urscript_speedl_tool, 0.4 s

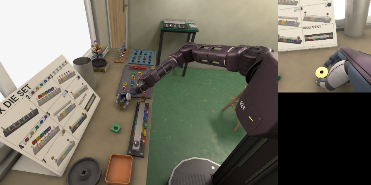R -80 549 561, -30 68 -67, -91 0 42, 13, tips 13 21 104, 13 56 105, 6 38 53, -8 35 47, -18 35 43. Camera 568, 2 63 78, 100 -3 0

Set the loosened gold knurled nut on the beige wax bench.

speedl(in_tool([-0.012, 0.000, 0.011, 0.00, 0.00, 0.00]), a=5)
rq_move(255)
set_thumb([-0.003, -0.016, 0.003])
set_index([-0.003, 0.015, 0.004])
set_middle([0.000, 0.000, 0.000])
set_ring([0.000, 0.002, 0.001])
set_little([0.000, 0.000, 0.000])
